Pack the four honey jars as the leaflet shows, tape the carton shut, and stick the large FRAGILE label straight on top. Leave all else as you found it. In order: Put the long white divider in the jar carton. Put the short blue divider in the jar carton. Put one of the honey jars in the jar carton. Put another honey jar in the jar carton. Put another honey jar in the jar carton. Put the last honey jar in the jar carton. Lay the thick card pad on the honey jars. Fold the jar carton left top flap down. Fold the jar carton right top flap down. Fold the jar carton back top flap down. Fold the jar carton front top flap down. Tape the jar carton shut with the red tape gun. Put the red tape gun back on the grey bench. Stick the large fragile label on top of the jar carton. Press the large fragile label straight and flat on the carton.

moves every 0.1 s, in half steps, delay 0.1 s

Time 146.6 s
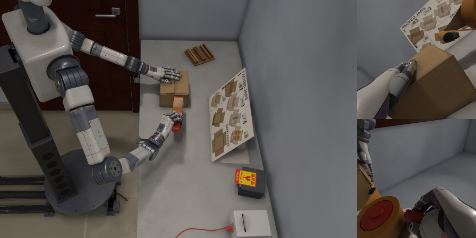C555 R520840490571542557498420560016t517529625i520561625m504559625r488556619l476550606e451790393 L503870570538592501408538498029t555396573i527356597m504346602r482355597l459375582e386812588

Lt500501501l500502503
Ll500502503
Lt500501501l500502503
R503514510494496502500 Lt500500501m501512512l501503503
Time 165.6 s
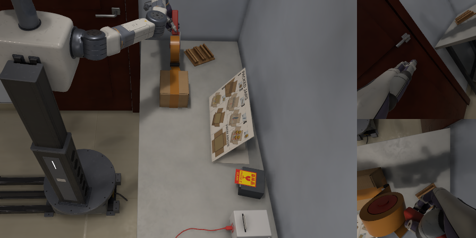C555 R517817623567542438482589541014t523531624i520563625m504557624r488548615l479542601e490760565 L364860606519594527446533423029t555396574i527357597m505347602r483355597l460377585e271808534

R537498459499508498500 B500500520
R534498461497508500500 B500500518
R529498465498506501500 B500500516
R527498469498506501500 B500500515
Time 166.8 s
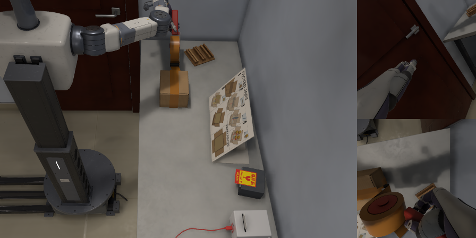C555 R517817623567542438482589542014t523531624i520563625m504557624r488548615l479542601e494760565 L353860605517594529453533418029t555396574i527357597m505347602r483355598l460377585e267808523

hold
hold
hold
R500510500486498505500
R502522499476496507500
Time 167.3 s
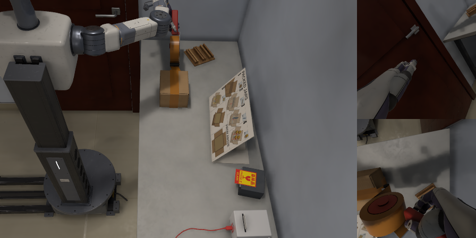C555 R516817623567542439482589542014t523531624i520563625m504557624r488548615l479542601e494760565 L353860605517594529453533418029t555396574i527357597m505347602r483355598l460377585e267808523

R499530498473496507500
R499528498479498505500
R500520493483494510500
R501508484484492516500
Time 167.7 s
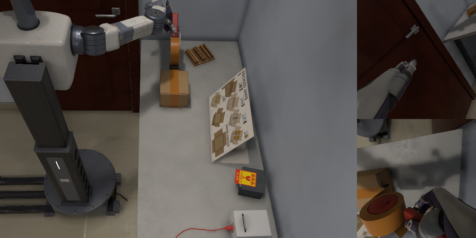C555 R517822623566536434478593529014t523531624i520563625m504557624r488548615l479542601e488762571 L353860605517594529453533418029t555396574i527357597m505347602r483355598l460377585e267808523

R502500479482488520500
R504498478482490520500
R503498483486492515500r501495497l501498498
Rt489528488r501496497
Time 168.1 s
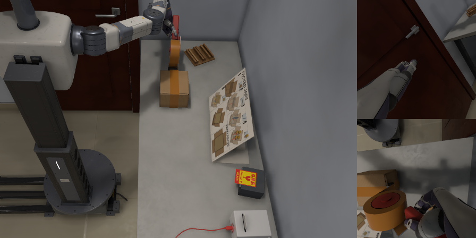C555 R517823620566538435465592518013t526532624i519565625m504557624r488545613l480540600e487763572 L353860605517594529453533418029t555396574i527357597m505347602r483355598l460377585e267808523

Rt488527489r501496497
Rt487526489r501496497
hold
R499504491t486526489r500495497
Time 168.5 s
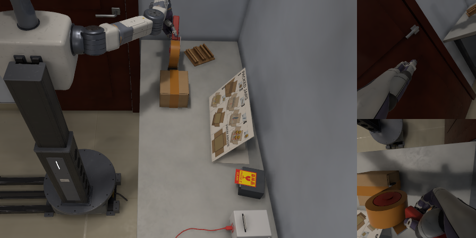C555 R517824619566539436462591516013t526533624i519565625m504557624r489544612l481538598e487763571 L353860605517594529453533418029t555396574i527357597m505347602r483355598l460377585e267808523

R499512488
R500524486
R501532487
R501538487
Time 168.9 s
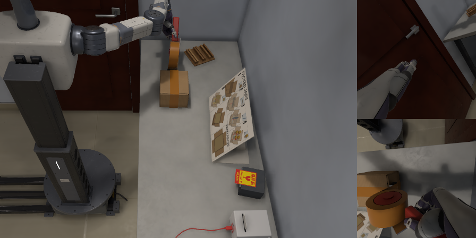C555 R517826619566539436462591516013t527533624i519565625m504557624r490543612l481538598e487764571 L353860605517594529453533418029t555396574i527357597m505347602r483355598l460377585e267808523

R500540490
R500530486496500498500
R501510480500500497500
R502488472508498497500
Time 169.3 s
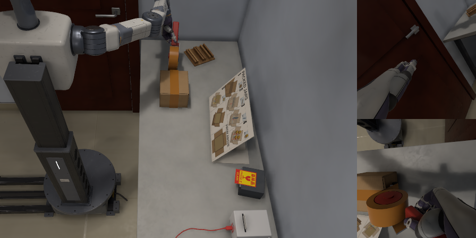C555 R517833618566540437462591517013t527533624i518565625m504557624r490543612l481538598e485767571 L353860605517594529453533418029t555396574i527357597m505347602r483355598l460377585e267808523

R502472464513498498500
R502466462518498497500
R501464460518498497500
R501466460518500497500
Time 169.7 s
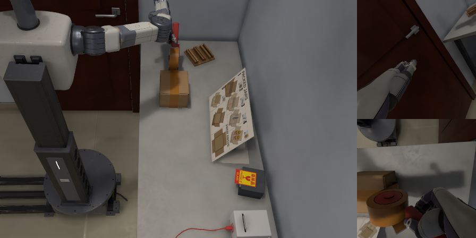C555 R517830614568546443463589527013t527533624i518566625m504557624r490543612l481538598e497764560 L353860605517594529453533418029t555396574i527357597m505347602r483355598l460377585e267808523

R500470458518500497500
R500478466512502499500
R501486480504502499500
R501488504
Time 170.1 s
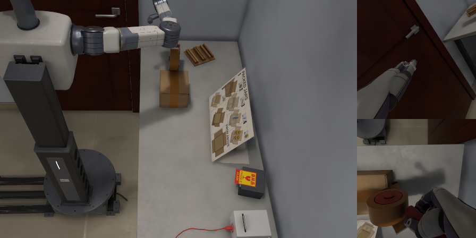C555 R517825608569554451463584540013t527533624i518566625m504557624r490543612l481538598e506759546 L353860605517594529453533418029t555396574i527357597m505347602r483355598l460377585e267808523

R499482530
R497462541494500499500
R495434535500500500500
R497410520504500499500
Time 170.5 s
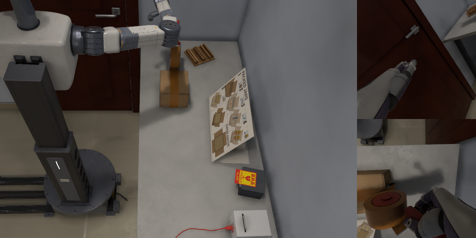C555 R518822612569554451464584541013t527533624i519565625m504556624r490544613l481538598e505759549 L353860605517594529453533418029t555396574i527357597m505347602r483355598l460377585e267808523

R498396511507500500500
R497414507504500499500
R499450506503500500500
hold
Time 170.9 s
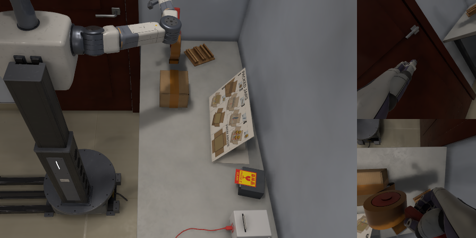C555 R517804615569556454464582545013t527532624i519565625m504556624r490544613l481538598e506753549 L353860605517594529453533418029t555396574i527357597m505347602r483355598l460377585e267808523

hold
hold
hold
hold
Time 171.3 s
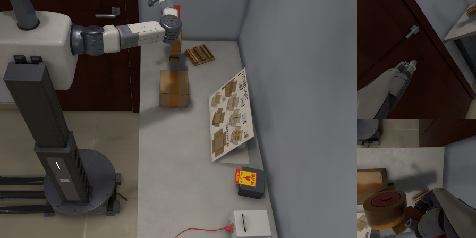C555 R517803616569556454463581545013t527532624i519565625m504556624r490544613l481538598e506753549 L353860605517594529453533418029t555396574i527357597m505347602r483355598l460377585e267808523

R498498497
R497496495
R497496495
hold
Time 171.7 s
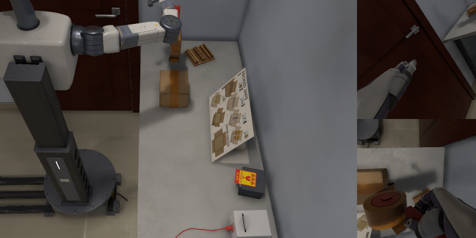C555 R517803615569556454463581545013t527532624i519565625m504556624r490544613l481538598e506753549 L353860605517594529453533418029t555396574i527357597m505347602r483355598l460377585e267808523

hold
hold
hold
R498460501 L487500468
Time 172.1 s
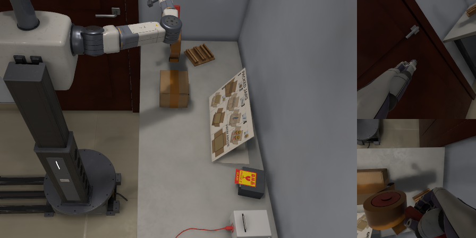C555 R517803615569556454463581545013t527532624i519565625m504556624r490544613l481538598e506753549 L353860605517594529453533418029t555396574i527357597m505347602r483355598l460377585e267808523

R499426498 L477500436
R499430498 L468500413
R497466495 L468498417
L478500445
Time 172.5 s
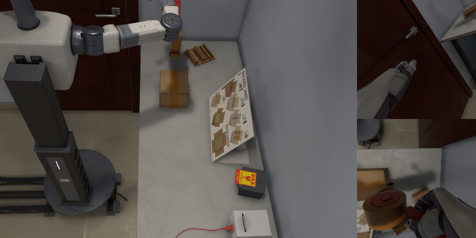C555 R517793615569557454463581545013t526532624i520565625m504556624r490544613l481538598e507751549 L349860593517594529453534418029t555396574i527357596m505347602r483355598l460377585e264806514

hold
L500502500
hold
hold
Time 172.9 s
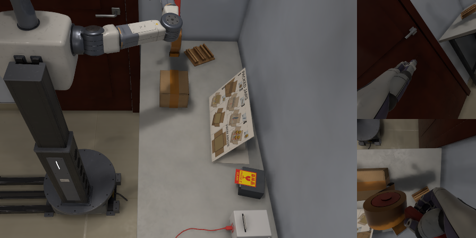C555 R517793615569556454463581545013t526532624i520565625m504556624r490544613l481538598e507751549 L347860588517594529453533418029t555396574i527357596m505347602r483355598l460377585e261804508

B500500498
B500500493
B500500485
B500499476
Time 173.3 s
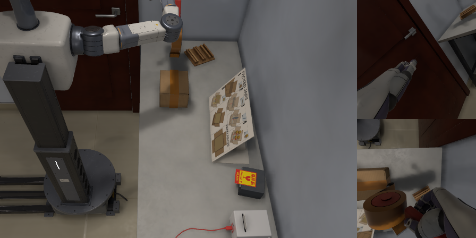C555 R518793613568556453464581546013t526532624i520565625m504556624r490544613l481538598e507751548 L348860589517594529452533419029t555396574i527357596m505347602r483355598l460377585e261804509

B500499468
B500499460
B500499453
B501499445
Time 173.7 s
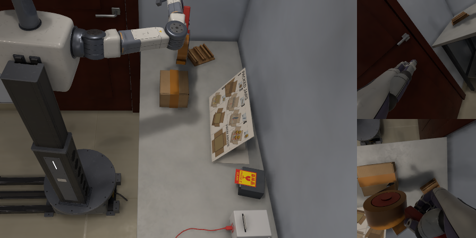C555 R530793598563556447469581549013t526532624i520565625m504556624r490544613l481538598e512751536 L358860591520594527445533424029t555396574i527357596m505347602r483355598l460377585e263804518

B501499439
B500498434
B500498428
L500498497 B501498424
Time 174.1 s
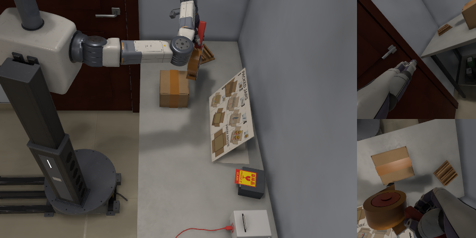C555 R547793569553556436478581554013t526532624i520565625m504556624r490544613l481538598e518751512 L377860593524594523432533435029t555396574i527357596m505347602r483355598l460377585e270804537

B501498419
B501498417
B501498414
B501498413
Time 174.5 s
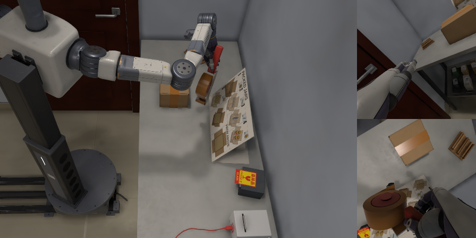C555 R561793527536557426491581558013t526532624i520565625m504556624r490544613l481538598e519751480 L401860590529594517418533453029t555396574i527357596m505347602r483355598l460377585e284804560

B501498412
B501498414
B502498415
B502498417
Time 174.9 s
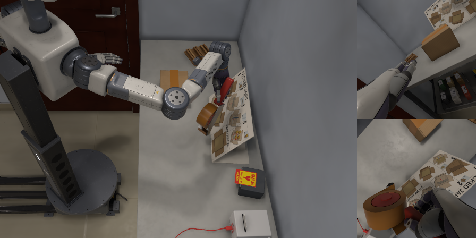C555 R564793480517557419506581558013t526532624i520565625m504556624r490544613l481538598e512751444 L425860580532594509409533475029t555396574i527357596m505347602r483355598l460377585e304804581

B501498419
B501499422
B502500426
B502499431
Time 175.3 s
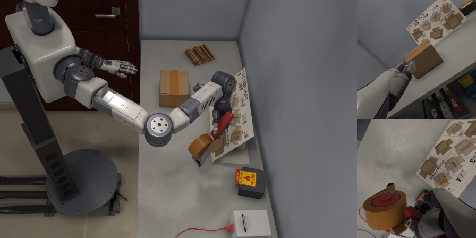C555 R557793437497557418519581555013t526532624i520565625m504556624r490544613l481538598e498751414 L445860567533594501406533496029t555396574i527357596m505347602r483355598l460377585e328804596

B501499438
B501499444
B501500451
B501500458
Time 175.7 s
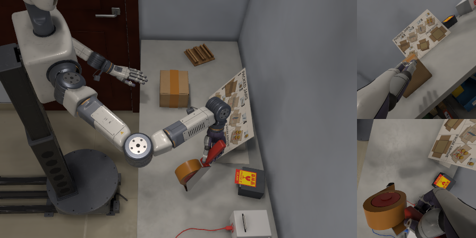C555 R545793407483557419528581551013t526532624i520565625m504556624r490544613l481538598e482751394 L457860554533594496407533513029t555396574i527357596m505347602r483355598l460377585e349804604

B501500465
B501499473
B500499482
B500500490
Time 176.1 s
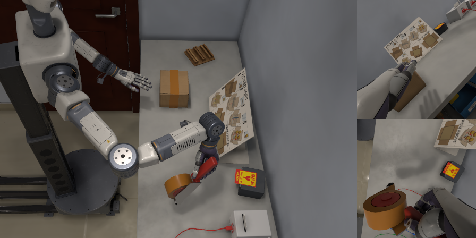C555 R537793391476556421533581548013t526532624i520565625m504556624r490544613l481538598e471751383 L463860547532594492408533522029t555396574i527357596m505347602r483355598l460377585e361804606

hold
hold
hold
hold
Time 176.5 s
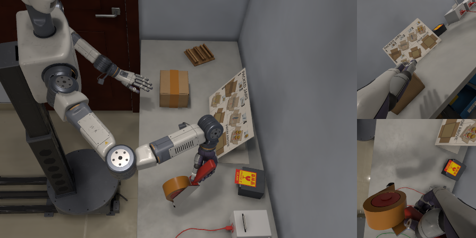C555 R535793390475556421534581548013t526532624i520565625m504556624r490544613l481538598e469751382 L464860546532594492408533522029t555396574i527357596m505347602r483355598l460377585e363804607

hold
hold
R498506501e500510500 L498510501e500510500
R500522503e500526500 L498526501e500526500
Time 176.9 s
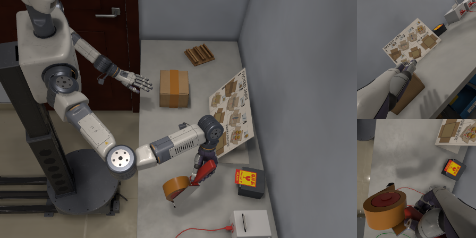C555 R535793390475556421534581548013t526532624i520565625m504556624r490544613l481538598e469751382 L464860546532594492408533523029t555396574i527357596m505347602r483355598l460377585e363804607

R500542503e500542500 L498544501e499542498
R501554502e500548500 L500554500e499550496
R500558500e500552500 L500558500e499552496
R500552500e500550500 L500554500e500550497
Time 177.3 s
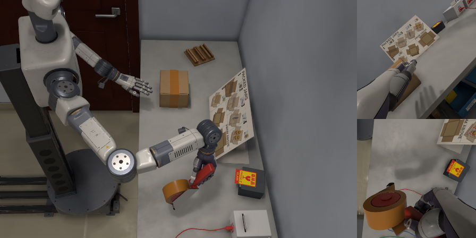C555 R536802390475556421533581548013t526532624i520565625m504556624r490544613l481538598e469757382 L464869546532594492408533523029t555396574i527357596m505347602r483355598l460377585e363811606

R498544501e500548500 L498548501e500548500
R500536503e500546500 L498540501e502546503
R500522503e501536502 L498524501e502534506
hold
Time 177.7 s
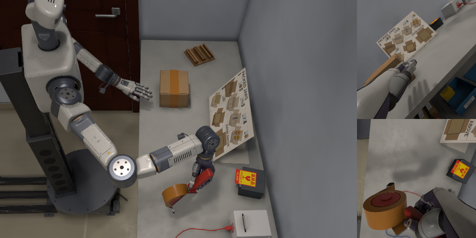C555 R535811390475556421534581548013t526532624i520565625m504556624r490544613l481538598e469767382 L463878546532594492408533522029t555396574i527357596m505347602r483355598l460377585e363820606

R498498501 L500500500
hold
hold
hold
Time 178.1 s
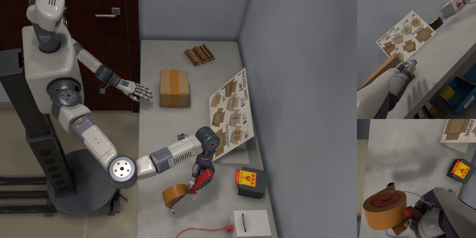C555 R535811390475556421534581548013t526532624i520565625m504556624r490544613l481538598e469769382 L464878546532594492408533523029t555396574i527357596m505347602r483355598l460377585e363822607

R497510517512492499500
R494520533525484497500
R491526543533478494500
R491526543534478493500
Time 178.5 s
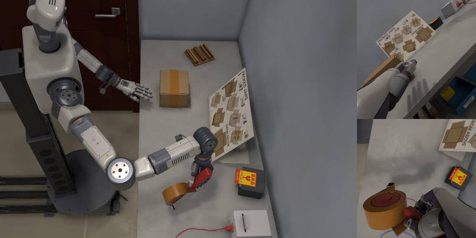C555 R535814394481565426531575558013t526532624i520564625m504556624r490544613l481538598e468769381 L464878546532594492408533523029t555396574i527357596m505347602r483355598l460377585e363822607

R493528542534478493500
R493528542535478495500
R492526540535478495500
R490524541535478495500
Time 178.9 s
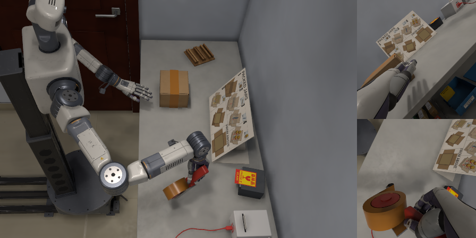C555 R534822404496582443523556580013t526532624i520564625m504556624r490544612l481538598e461770375 L464878546532594492408533523029t555396574i527357596m505347602r483355598l460377585e363822607

R489522540535484495500
R487522541538488495500
R487520541541492496500
R487520541541494496500
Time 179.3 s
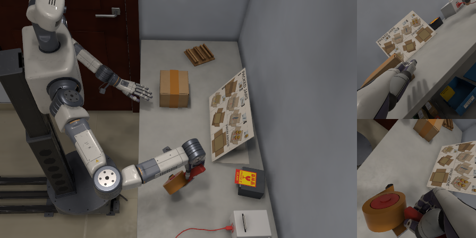C555 R533826411504593462517537591013t526531624i520564625m504556624r490544612l481538598e457770373 L464878546532594492408533523029t555396574i527357596m505347602r483355598l460377585e363822607

R486518539541494496500
R485518538542494497500
R484518536540494498500
R485516538540496498500
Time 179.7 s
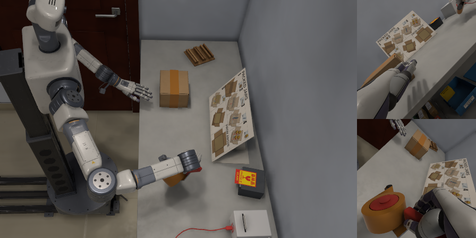C555 R530831420508599489514510599014t526530624i520563625m504556624r490544612l481538598e453770370 L464878546532594492408533523029t555396574i527357596m505347602r483355598l460377585e363822607

R485516535540500498500
R486514532540504498500
R485512530540508498500
R486510532542512500500l501499499
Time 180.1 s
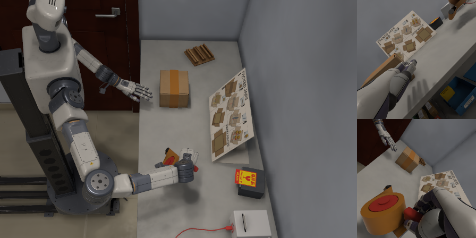C555 R528834427510598515514483598014t525530625i520562625m504555623r490544612l481538598e450770369 L464878546532594492408533523029t555396574i527357596m505347602r483355598l460377585e363822607

R486510529541514503500l501497497
R487510526540514504500l502496496
R486510525538514502500l502496496
R487510524540514501500t488530488
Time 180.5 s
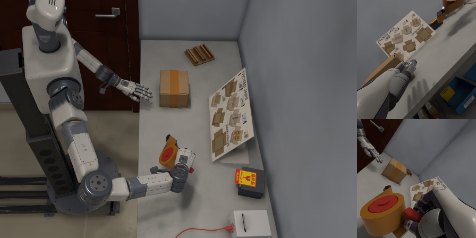C555 R525837435513590542524456587014t525529625i520562624m504555623r490544612l481537597e447772367 L464878546532594492408533523029t555396574i527357596m505347602r483355598l460377585e363822607

R488510521538516502500i500485494
R488510518538520505500
R488510518535524507500
R490508517532526507500
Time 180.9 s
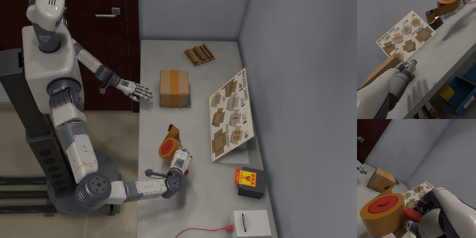C555 R523838438517579558533439573014t525528625i520561624m504555623r490543612l481536596e445774367 L464878546532594492408533523029t555396574i527357596m505347602r483355598l460377585e363822607

R493506510521518505500
hold
hold
hold
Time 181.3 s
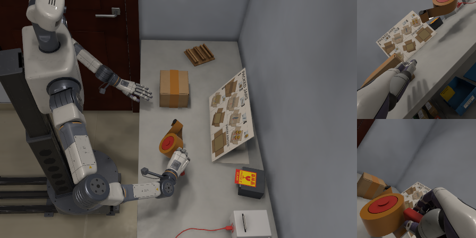C555 R523840440522573565541433562014t525528625i520561624m504555623r490543612l481536596e444776367 L464878546532594492408533523029t555396574i527357596m505347602r483355598l460377585e363822607

hold
R500496500503500500500
hold
hold
R500496500
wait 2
R496502505512510504500
R493508507523520505500
R490514510530528508500
